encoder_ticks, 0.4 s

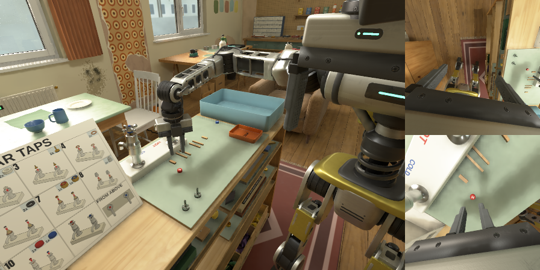R joints 46 90 -55 104 -92 81 124, 348 -474 108, 0 0 -100, -94 35 0, 28. L joints 131 10 -101 78 -50 96 -114, 404 -1 388, 0 0 -100, 0 -100 0, 110. Torso joints 469. Base. Camera 649 60 513, -53 -68 -50, -78 63 -4
2566,3078,1428,3227,1004,2975,3456,28,3541,2162,897,2940,1482,3135,756,110,469,0,0,2048

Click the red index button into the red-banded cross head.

2505,3042,1380,3195,961,2871,3461,28,3542,2162,897,2941,1482,3135,756,110,469,0,0,2048
